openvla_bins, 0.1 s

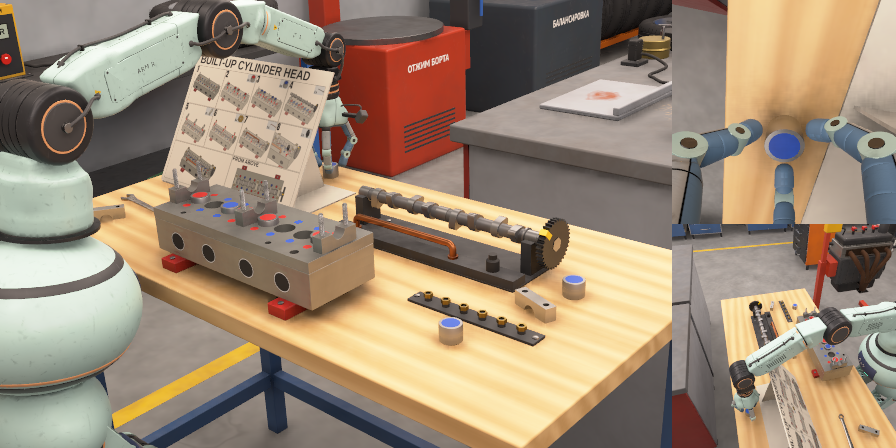R -13 -134 1973, 6 92 38, -90 22 -38, 44, tips 0 -30 147, 26 15 146, -26 15 146. Base. Camera 655, -6 -92 -38

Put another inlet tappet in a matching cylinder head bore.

128 128 128 128 128 128 62 128 128 128 128 128 128 128 128 128 128 128 128
